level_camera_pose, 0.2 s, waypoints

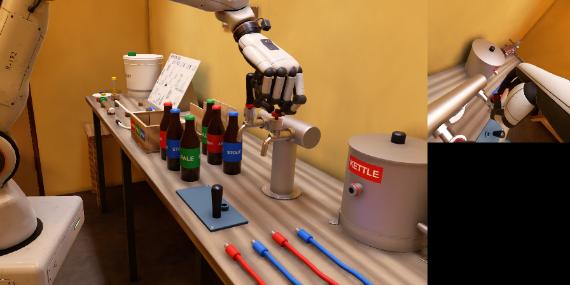R 151 222 889, 1 100 1, 68 0 -73, 7, tips 25 46 155, 26 84 156, 9 64 90, -15 61 79, -31 60 72. Base. Camera 467, 0 31 95, 100 -1 0
R538556472501600501568500427007t500500500i500500500m500500500r500500500l500500500 B500500500

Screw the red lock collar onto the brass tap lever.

R537556473499600500512500401000t501505498i500495498l501500501 B499500500
